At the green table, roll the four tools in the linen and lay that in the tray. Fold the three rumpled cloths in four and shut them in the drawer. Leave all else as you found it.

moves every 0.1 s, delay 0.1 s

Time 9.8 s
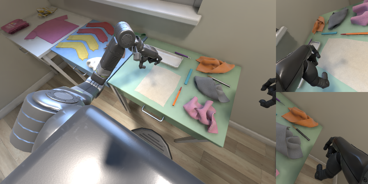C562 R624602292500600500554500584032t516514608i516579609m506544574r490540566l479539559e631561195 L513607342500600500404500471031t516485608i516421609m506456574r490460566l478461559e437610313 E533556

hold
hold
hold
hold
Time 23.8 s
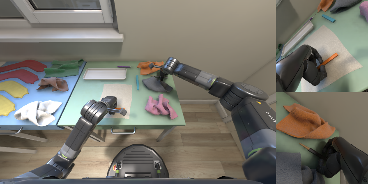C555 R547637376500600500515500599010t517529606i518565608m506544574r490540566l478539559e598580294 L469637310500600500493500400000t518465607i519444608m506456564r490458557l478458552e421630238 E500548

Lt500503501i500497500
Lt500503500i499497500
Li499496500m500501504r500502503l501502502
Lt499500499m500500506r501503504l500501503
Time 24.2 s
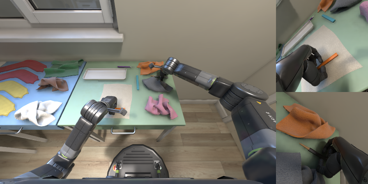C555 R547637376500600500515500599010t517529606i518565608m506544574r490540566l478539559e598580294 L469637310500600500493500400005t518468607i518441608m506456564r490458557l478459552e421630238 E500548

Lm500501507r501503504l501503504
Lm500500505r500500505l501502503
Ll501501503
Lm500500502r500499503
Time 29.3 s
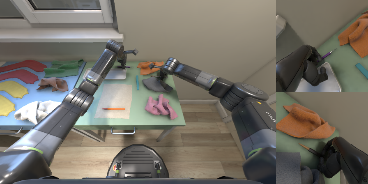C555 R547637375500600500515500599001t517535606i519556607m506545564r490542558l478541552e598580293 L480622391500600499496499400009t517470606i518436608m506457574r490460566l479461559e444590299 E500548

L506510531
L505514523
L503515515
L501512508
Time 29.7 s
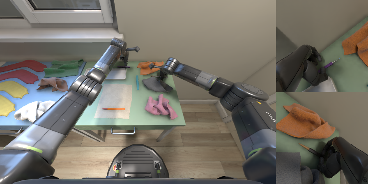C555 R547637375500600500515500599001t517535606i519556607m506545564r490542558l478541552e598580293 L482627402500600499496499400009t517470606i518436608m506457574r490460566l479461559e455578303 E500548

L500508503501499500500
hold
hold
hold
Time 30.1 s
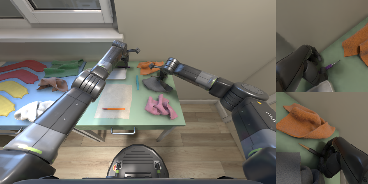C555 R547637375500600500515500599001t517535606i519556607m506545564r490542558l478541552e598580293 L482629403500600500497500400009t517470606i518436608m506457574r490460566l479461559e457576304 E500548

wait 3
L499498497
Le494501500
hold
hold
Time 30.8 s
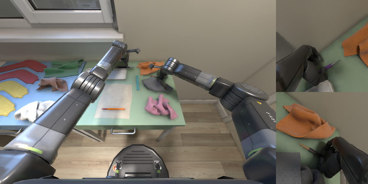C555 R547637375500600500515500599001t517535606i519556607m507545564r490542558l478541552e598580293 L482629403500600500497500400009t517470606i518436608m506457574r490460566l479461559e455577304 E500548

hold
hold
L500500498
L500502497
L501504496
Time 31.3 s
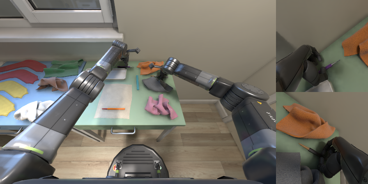C555 R547637375500600500515500599001t517535606i519556607m506545564r490542558l478541552e598579293 L482629402500600500497500400009t517470606i518436608m506457574r490460566l479461559e456577304 E500548

L501504496501500500500
L501503496e496502499
L501504497e496499499
L500504497500501499500e498498500
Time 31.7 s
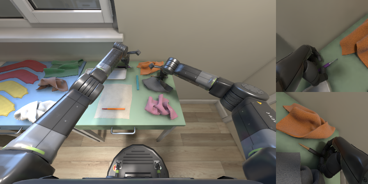C555 R547637375500600500515500599001t517535606i519556607m507545564r490542558l478541552e598580293 L483631402500600501497501400009t517470606i518436608m506457574r490460566l479461559e454579303 E500548

L500505497e501500500
L500504498e501499500
L500505498e502499501
L500504499e503498501
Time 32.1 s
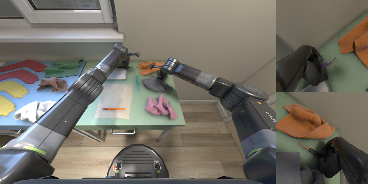C555 R547637375500600500515500599001t517535606i519556607m506545564r490542558l478541552e598580293 L483634401500600500496500400009t517470606i518436608m506457574r490460566l479461559e454579303 E500548

L499504499e503498500
L500504498e504498500
L499505498e503498500
L499505498e504497500
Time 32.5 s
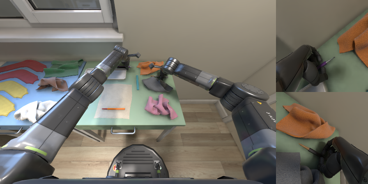C555 R547637375500600500515500599001t517535606i519556607m506545564r490542558l478541552e598580293 L483636401500600500496500400009t518470606i518436608m506457574r490460566l479461559e454579303 E500548

L499505498e504498500
L500503499e504498500
Li500499500e503499500
R499499499 L499498498
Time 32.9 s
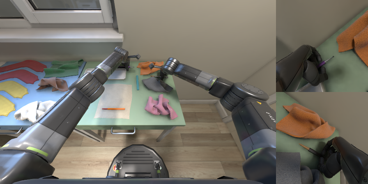C555 R547637375500600500515500599001t517535606i519556607m506545564r490542558l478541552e598580293 L483637402500600500496500400009t518470606i518437607m506457574r490460566l479461559e455578304 E500548

hold
Li499499500
hold
R500499499
hold
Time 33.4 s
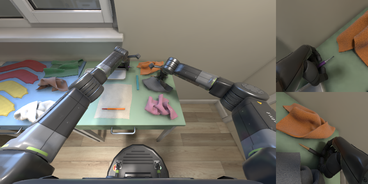C555 R547637375500600500515500599001t517535606i519556607m506545564r490542558l478541552e598579293 L483637401500600500496500400009t517470606i517435608m506457574r490460566l479461559e454578303 E500548

Lt500496500i500504500
Lt500495500i501505500
Li501505500
Li501505500
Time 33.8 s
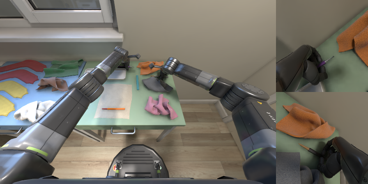C555 R547637375500600500515500599001t517535606i519556607m507545564r490542558l478541552e598579293 L483637401500600500496500400003t518466606i518440608m506457574r490460566l479461559e454578303 E500548

Lt500499500i500505500
Lt500499500i500505500
L499499498t500501499i500501499
L499500498t500499498i500502498m500500498r500500499l500500499
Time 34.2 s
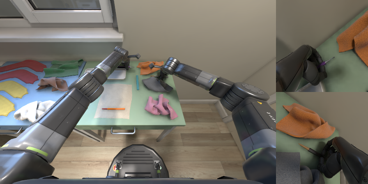C555 R547637375500600500515500599001t517535606i519556607m506545564r490542558l478541552e598579293 L483637401500600500496500400001t517466606i518443608m506457574r490460566l479461559e454578303 E500548

Lt500497498m500500497r500500497l500500497
L500500498t500496499i500503499m500500497
Lm500500497r500500497l501500498
L499501498m500500497r500500497l501499498
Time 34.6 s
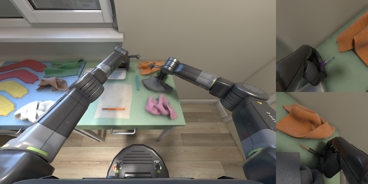C555 R547637375500600500515500599001t517535606i519556608m506545564r490542558l478541552e598579293 L483637401500600500496500400000t517465606i519444607m507457571r490460563l479461557e455578303 E500548

L499501498i501504499m500500497l500499498
Lm500500497r500499498
L499500498
hold
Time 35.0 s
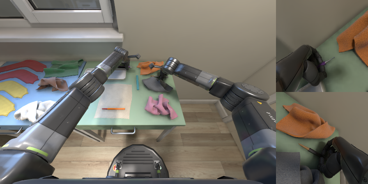C555 R547637375500600500515500599001t517535606i519556608m506545564r490542558l478541552e598579293 L483637402501600500496500400000t518465606i519444608m507456566r490459560l478460554e455578303 E500548

Lt501496499m500499499r500499499l500500499
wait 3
L499496498
L499493497
L499490497
L499489498t500495498i500505498
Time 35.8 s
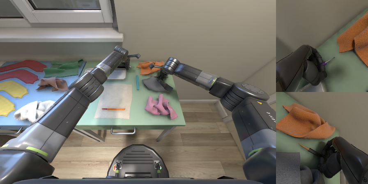C555 R547637375500600500515500599001t517535606i519556607m506545564r490542558l478541552e598579293 L483636401501600500496500400000t518465606i519444608m507456566r490459559l478460554e453578303 E500548

L499488499m500500499r499499498l501499499
L499488498t500494497i501506497m500500498l500499498
L500488498
L499489498m500499498r500499498
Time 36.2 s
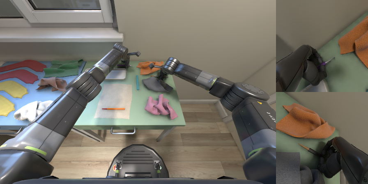C555 R547637375500600500515500599001t517535606i519556608m507545564r490542558l478541552e598579293 L483632401500600500496500400000t517465606i519444608m507456565r490458558l478459552e451577304 E500548

L499488498
L499489498
L499488499
L499490499
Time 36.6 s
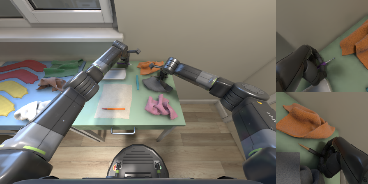C555 R547637375500600500515500599001t517535606i519556608m506545564r490542558l478541552e599579293 L483628401500600500496500400000t517464606i519444608m507455563r490457556l478459552e450576304 E500548

L499492498
hold
hold
hold
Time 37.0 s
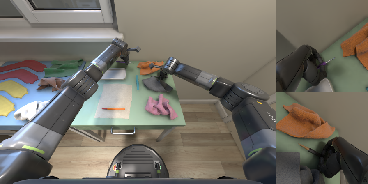C555 R547637375500600500515500599001t517535606i519556608m506545564r490542558l478541552e599579293 L483626401501600500496500400000t517464606i519444608m507455563r490457556l478459552e449576304 E500548

L499498491500499500500t501495498l500500499
L498496483
L495494473500499500500t501496499
L494493466500499500500i501505497l501500500
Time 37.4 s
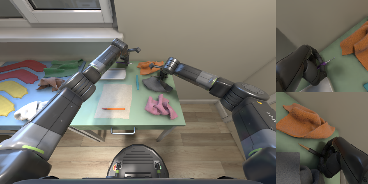C555 R547637375500600500515500599001t517535606i519556608m506545564r490542558l478541552e598579293 L483625397500600500497500400000t518465606i519445608m507455563r490457556l478459551e441581302 E500548

L494494462500498500500
L494496462e468513488
L495498462t500496498r500500501
L495499462499499500500
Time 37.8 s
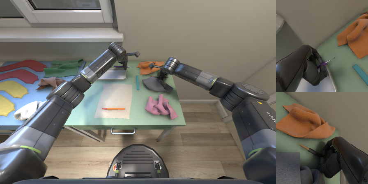C555 R547637375500600500515500599001t517535606i519556608m506545564r490542558l478541552e599579293 L481623382500600501499501400000t518465607i519445608m507455563r490457556l478458551e427587297 E500548

L495500463
L495500463499499500500
L495500462499499500500
L495500462m500501501l500500501
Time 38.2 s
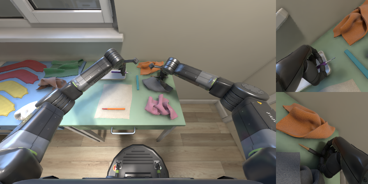C555 R547637375500600500515500599001t517535606i519556608m506545564r490542558l478541552e599579293 L479623368500600501500501400000t518465607i519445608m507455563r490457557l478459551e418592291 E500548

L494500463499499500500
L495500463e482505487
L495500463500499500500e483504487
L495501463500499500500e484505487
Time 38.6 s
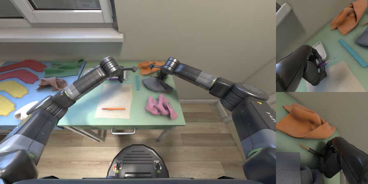C555 R547637375500600500515500599001t517535606i519556608m506545564r490542558l478541552e599579293 L477624353500600501502501400000t518465607i519445608m507456564r490457557l478459552e411595286 E500548

L495501462
L495500463499499500500
L495500464
L495500463499499500500
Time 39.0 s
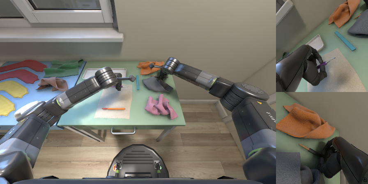C555 R547637375500600500515500599001t517535606i519556608m506545564r490542558l478541552e599579293 L475624338501600501503501400000t518465607i519445608m507456564r490457557l478459552e405598280 E500548

L495502462500499500500
L495504464500499500500
L496508464499499500500e490505486
L497511466e491505486
